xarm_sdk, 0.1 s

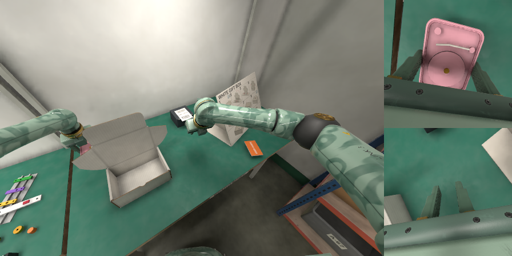R 580 -57 143, 45 13 -89, 26 -97 -1, 28. L 584 467 72, 15 10 -98, 51 -86 -1, 85. Base. Camera 153 -6 586, 71 -6 -70, -8 -100 0
right.set_servo_cartesian([579.6, -56.8, 143.0, -179.5, -27.6, 14.9])
right.set_gripper_position(214)
left.set_servo_cartesian([583.6, 467.2, 71.8, -179.6, -10.5, 30.4])
left.set_gripper_position(657)
base.move(0.0, 0.0, 0.0)

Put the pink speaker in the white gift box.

right.set_servo_cartesian([579.3, -57.0, 143.1, -179.5, -27.6, 14.9])
left.set_servo_cartesian([550.2, 471.8, 114.2, -179.6, -10.5, 29.9])
left.set_gripper_position(634)
base.move(0.1, -0.2, 0.0)
